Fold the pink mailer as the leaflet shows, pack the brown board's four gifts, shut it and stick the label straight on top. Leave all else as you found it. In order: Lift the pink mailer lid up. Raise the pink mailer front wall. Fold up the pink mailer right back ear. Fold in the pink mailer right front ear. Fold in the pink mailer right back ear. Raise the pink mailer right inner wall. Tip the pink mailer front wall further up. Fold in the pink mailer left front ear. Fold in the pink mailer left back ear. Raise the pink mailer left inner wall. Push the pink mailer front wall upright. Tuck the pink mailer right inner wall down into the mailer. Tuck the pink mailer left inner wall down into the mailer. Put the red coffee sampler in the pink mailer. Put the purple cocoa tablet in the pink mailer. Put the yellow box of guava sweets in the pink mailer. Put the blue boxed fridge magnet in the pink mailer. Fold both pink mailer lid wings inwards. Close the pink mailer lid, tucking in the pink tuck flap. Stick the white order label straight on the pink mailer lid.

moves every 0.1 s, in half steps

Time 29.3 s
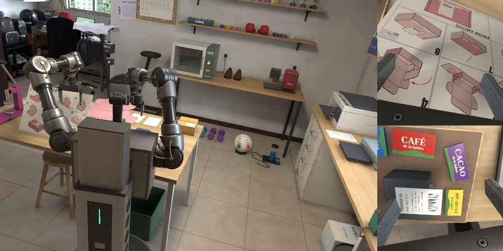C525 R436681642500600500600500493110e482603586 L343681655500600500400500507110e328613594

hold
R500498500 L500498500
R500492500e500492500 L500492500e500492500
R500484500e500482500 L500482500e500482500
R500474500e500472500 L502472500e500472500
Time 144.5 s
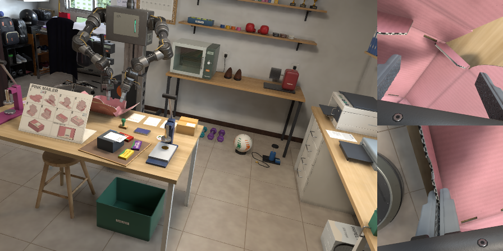C525 R365721787514596476475480405002e302623812 L398706750475594476504476403097e467610783

L500530498521550479500
L500528500522546483500
L500516500515528490500
L500504500505510495500
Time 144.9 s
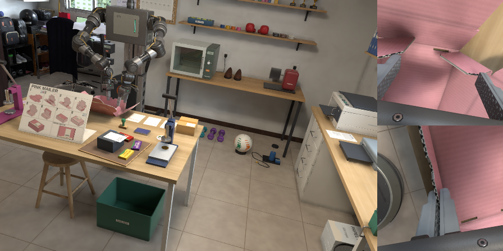C525 R365721787514596476475480405002e302623812 L398711749482598496472491404097e453608781

hold
hold
hold
hold
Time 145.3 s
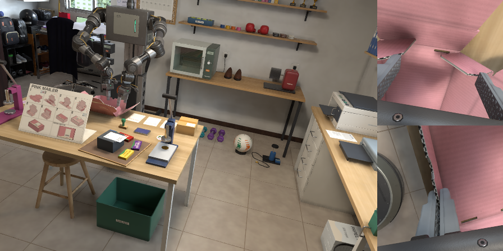C525 R365721787514596476474480405002e302623812 L398711749483598496471491405097e453608780

L498500502498500500500
L497502504496502503500
L497514504
L501524504500500500491
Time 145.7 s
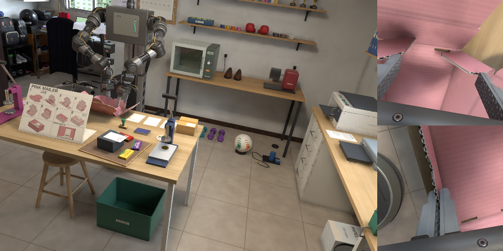C525 R365721787514596476475480405002e302623812 L398712750482598495471490405097e453609781

L499522504498498500500
R502500500502500500500 L497516506498498500475
R502500498506500497500 L496516515498498500500
R499500496510500497500 L496518519500498500472
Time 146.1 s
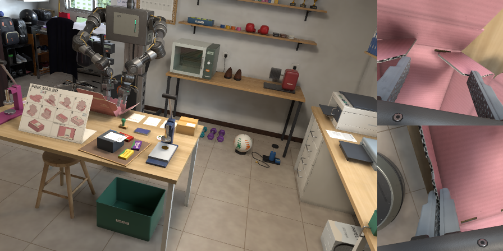C525 R365721787514596477474481405002e302623812 L397714751481598491472486405072e454611782

R499500494514500496500 L494520519500498500500
R499500492514500498500 L492518513500498500500
L493516507500498500500
R499502496504500499523
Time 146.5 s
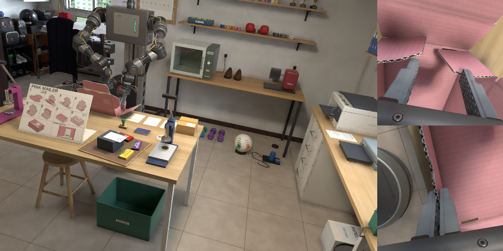C525 R365721786515597484473488404002e302622812 L396715754481598489474484405053e456613782

hold
hold
hold
hold
hold
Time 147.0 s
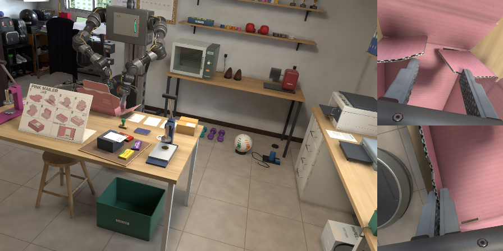C525 R365721786516597484473488404002e302622812 L396715754481597489474484405053e456613782

hold
L500504500
R498492500
R493460507
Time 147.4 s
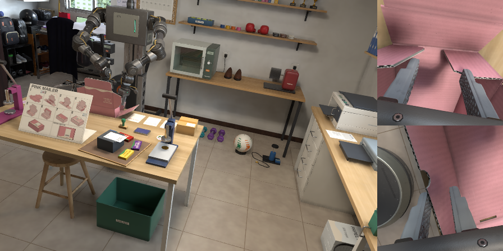C525 R365721786516598485473489404026e302622811 L396717754481598490474485405054e455613782

R483432510500502498488e462458487 L502500502
R450436505500520488500e414464505
R413456501503540475500e368484537 L498500500
R393470500506550467500e347498566
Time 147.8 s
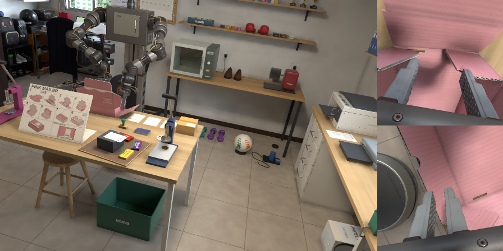C525 R356709787521596483460493409014e286616813 L396717754481598490474485405054e455613783

R391472498506552465500e353498582
R391472496506552465500e365494590
R395472496507550465500e381492594
R395470496507552465500e394488599
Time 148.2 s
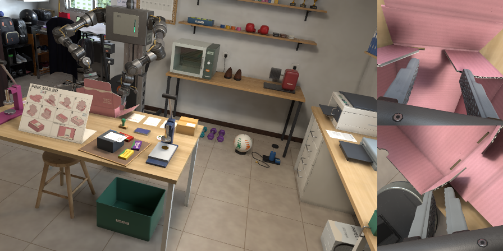C525 R333703786537590476430510430014e258615830 L396717754481598490474485405054e455613783

R395476496509552464500e410486597
R396498493509550464500
R398524491512550466500
R406544488512550468500
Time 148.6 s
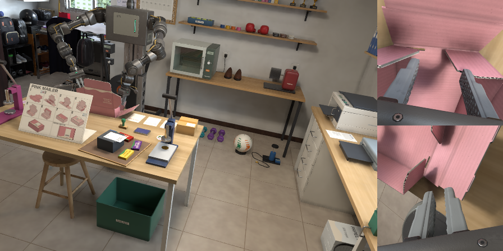C525 R312702785548581467415534460014e243614849 L396717754481598490474485405054e455613783

R412558487514552468500
R444576489514552468500
R480592488514552470500
R527584474514552470500
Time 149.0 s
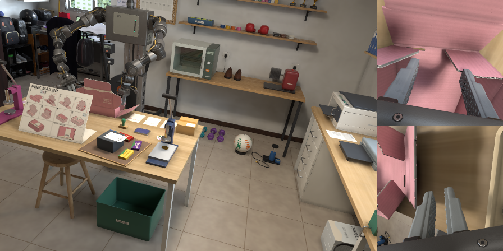C525 R299717782551574457417556497014e245625857 L396716754481598490474485405054e455613783

R555562459515550474500e563570486
R550534467510532483500e544542484 L502502500
R524512485
hold
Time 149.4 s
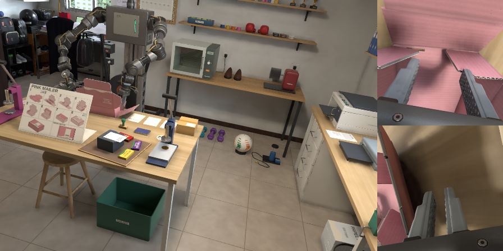C525 R307726776550571450427565520014e254634855 L396717754481598490474485405054e455613783

hold
hold
hold
R504500497 L502502500
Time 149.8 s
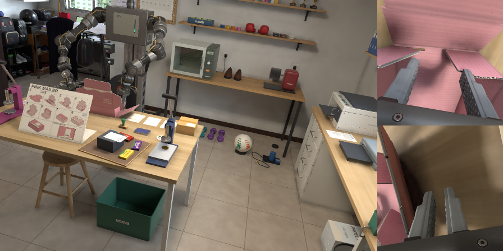C525 R307726776550571450427565520014e254634855 L396717754481598490474485405054e455613783

R504498497
hold
hold
L500502500
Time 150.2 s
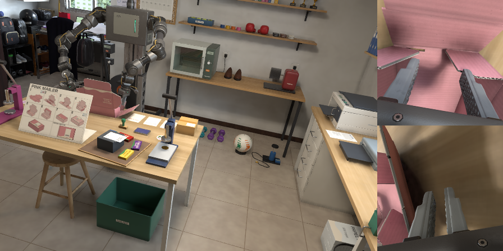C525 R308726776550571450427565520014e254634854 L396717754481598490474485405054e455613783

hold
R491488509 L499498494
R475464525 L500490484
R471442542 L499484476
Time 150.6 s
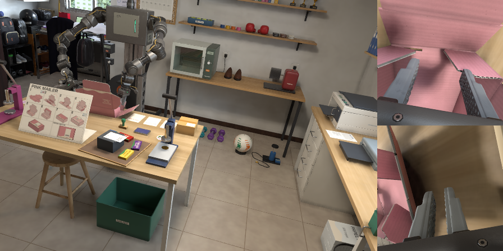C525 R304721779550571450427565520014e251632857 L396716752481598490474485405054e455613782

R483430555 L498482472
R510430561 L498482470
R540438559500500500500 L500482470
R564450556e483486524 L501478476508502501540
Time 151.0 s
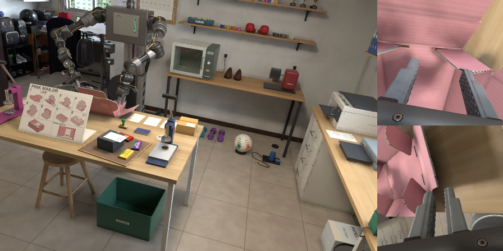C525 R308707792549571450427565520014e241624867 L396712746481598491474486405054e452610781

R575460553e494496515 L500468484523502503540
R577474534495490509540e507508493 L495470493532502498540
R572488511487472526540 L490486503535500489534
R565496491483456541540 L487496508529500488500e384494507
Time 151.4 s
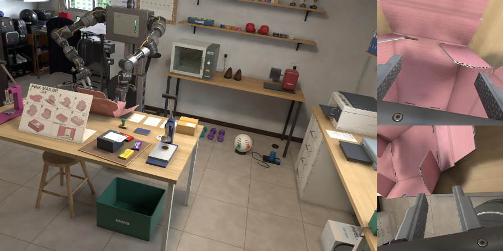C525 R323703797547574452417556506041e242625866 L395708745484598512473508404101e439607780

R563500486482452545526 L490496503513500492500e432494507
R565500485480452547500 L500498498e476498501
R569500487480452549500
R569498487482454549500
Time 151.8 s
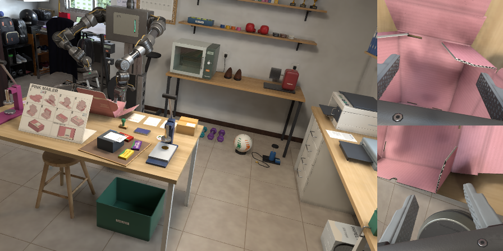C525 R337703794536582455408524469059e251628851 L394707745486598516473511404101e431606781

R567498485484454548500
R565502485486454548500
R563502486486454548500e594494405
R565502485486454550500
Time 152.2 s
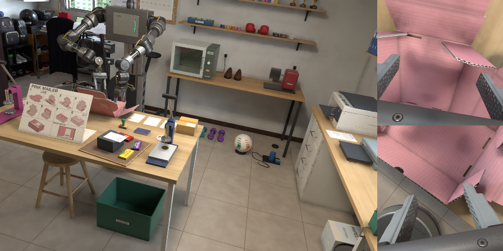C525 R350703791522587455421489440059e268629833 L394707745486598515473511404101e431606781

R565508485486454550500
R561520488488452550500
R547538492490454550500
R531552494490454548500e602500462
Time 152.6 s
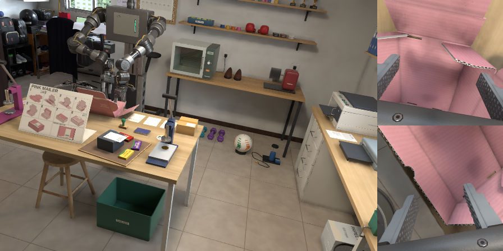C525 R361709789506588452455460420059e291629819 L394707745486598515473511404101e431606781

R520562497492452547500e593498472
R509556493493462537500e570498483
R502544486495480521500e541500493
R496532482493496507500e518500496
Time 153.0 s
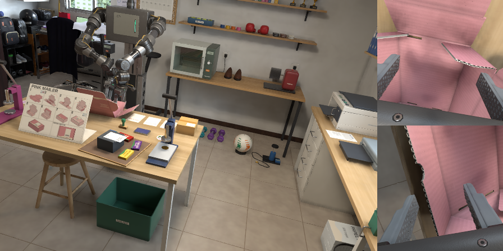C525 R363719786498586448484449416059e305628815 L394707745486598515473511404101e431606781

R496520482492500501500
R496510484496500499488
R496500484502500498500
R496496486508500499474
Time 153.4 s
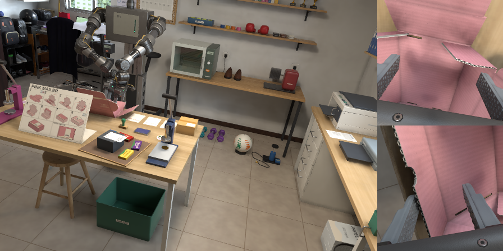C525 R362721783498585447483447417050e306628814 L394707745486598515473511404101e431606781

R498498488514500498500
R499504492520500495471
R498510498524502495500
R498510502520500495481
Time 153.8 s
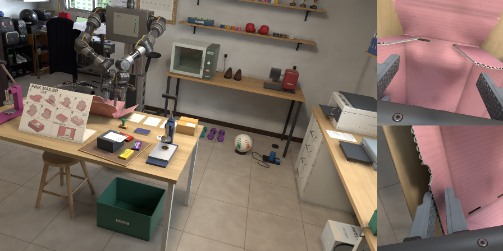C525 R362722782500591459482460410009e306626813 L394707745486598515473511404101e431606781

hold
hold
hold
R503506508508502499500
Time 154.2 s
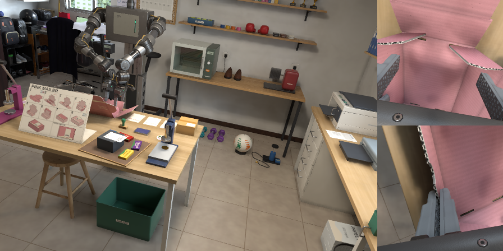C525 R362722781501592460482461410003e305626813 L394707745486598515473511404101e431606781

R504506512518502498500
R504506516524502495500
R504506518526502495500
R507506519526504495500
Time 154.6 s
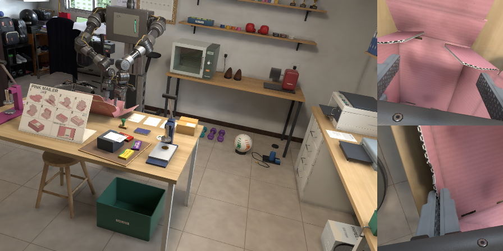C525 R363721783502596472479473406003e306625813 L394707745486598515473511404101e431606781

R506506517526504495500
R504508516522502495500
hold
hold
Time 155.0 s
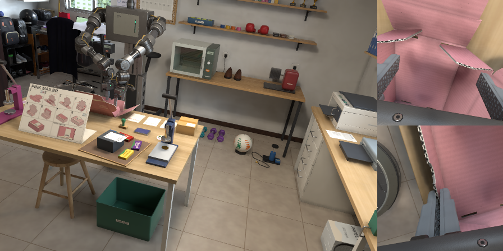C525 R363721784504598480477481405003e307625812 L394707745486598515473511404101e431606781

hold
hold
L500498500
hold
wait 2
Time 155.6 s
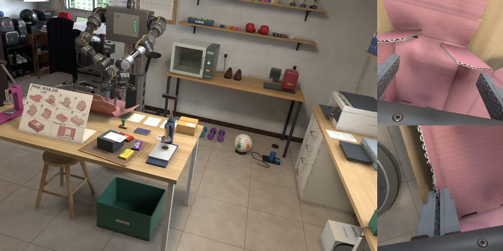C525 R363721784504598480477481405003e307625812 L394707745486598515473511404101e431606780

R500506502512498498500 L499498492
R499504494516498496500 L498502486
R499502492518500496500 L499518490
R499504496516500496500 L500534498
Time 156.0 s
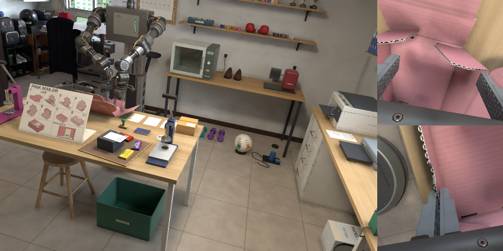C525 R363720783506599489477490403003e308624811 L394709744486598516473511404101e427608782

R502504498 L501530508502500500500
L502516514502500500500
R502504502 L507508519502500500500
L507504521500502500500
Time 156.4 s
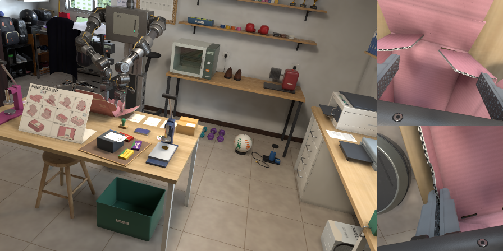C525 R363720783506599490476492403002e309623811 L395712747486598516473512404101e427611783

L507504523
L505504524500502500500
L505506524500504500500
L505510524496504503500
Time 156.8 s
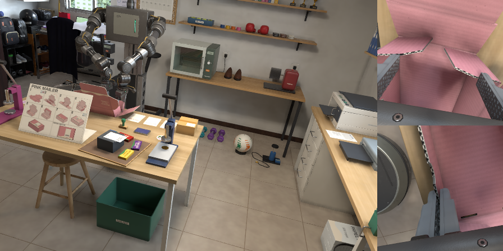C525 R363720783506599490476492403002e308623811 L396712751486598515471510405101e436609781

L505512524494504503500
L505514522492502503500
L504516514490502503500
L501516506488500504500
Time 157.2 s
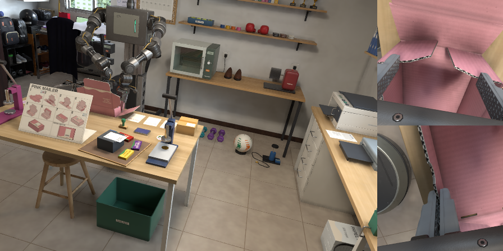C525 R363720783506599490476492403002e308623811 L396714754484598507469502405100e446610781

L496512503492496503500
L494510501498494502500
L492508501502492500500
L492508503504492499500
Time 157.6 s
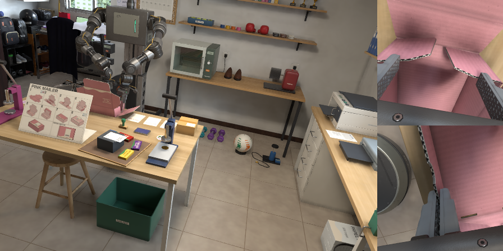C525 R363720783506599490476492403002e309623811 L395715754482598503474498403100e449611781

L494508503504494499500
hold
hold
L502508502506504497500
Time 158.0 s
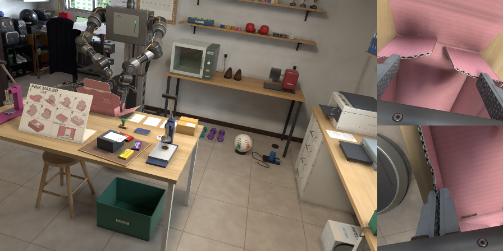C525 R363720783506599490476492403002e309623811 L395715754482598503476498403100e449612781

L502506502508508497500
L504506499508510497500
L506508499504510499500
L504514499
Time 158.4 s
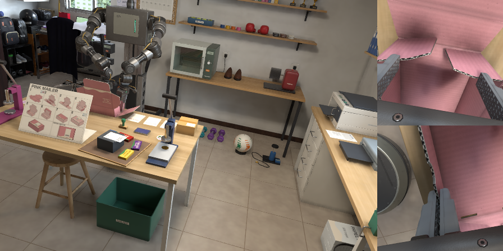C525 R363720783506599490476492403002e309623811 L395714754483598506470500405100e447611781

L502518502500502500500
R500504502504498499500 L498518502502496498500
L496518503504490497500
L494516503504488499500
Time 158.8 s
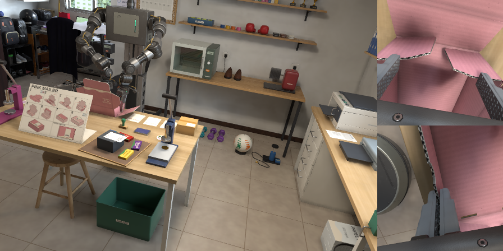C525 R363720783506599490476492403002e309624811 L395715754482598503474498403100e448611781

L495516505506488499500
hold
hold
hold
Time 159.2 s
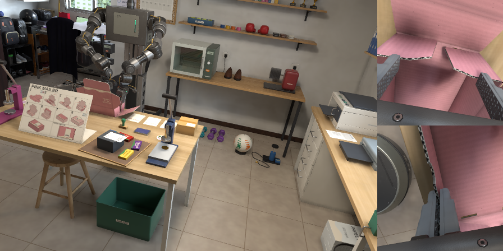C525 R363720783506599490476492403002e309624811 L394715754482598502478498402100e448612782

hold
L502518502504502503500
L502516502503502510500
L502516502503500510500
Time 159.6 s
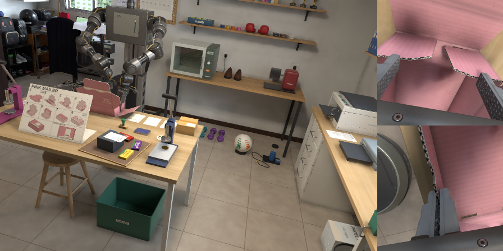C525 R363720783506599491476492403002e309623811 L394715754477597503477498403100e451612782

L500516502501496510500
hold
R500504502502498500521 L499518504500496502500
hold
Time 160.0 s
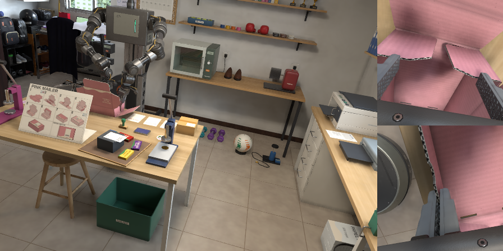C525 R363720783506599491476492403002e309623811 L394715754474597503480497402100e453613782

hold
hold
hold
hold
hold
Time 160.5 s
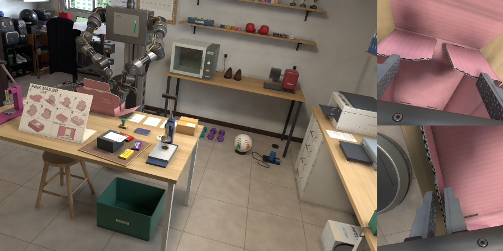C525 R363721783507599491477493403019e309624811 L394715754474597503480497402100e453613782

R500500498502500500500
hold
hold
R500502498
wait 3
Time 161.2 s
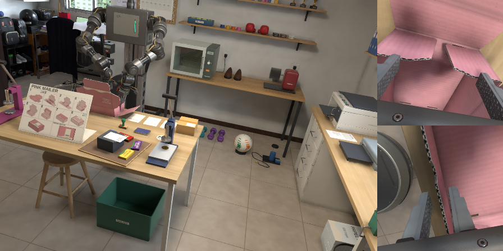C525 R363721783507599492477494403023e309624811 L394715754474597503480497402100e453613782

hold
hold
R498502498
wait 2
R500502498
hold
R500496498
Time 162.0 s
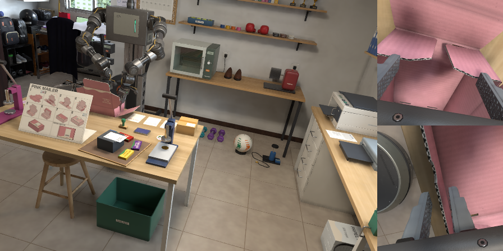C525 R363721783507599492477494403023e309624811 L394715754474597503480497402100e453613782

R498464500e486474488
R490432501500502498490
R462438501500516484500
R431464499502532469500
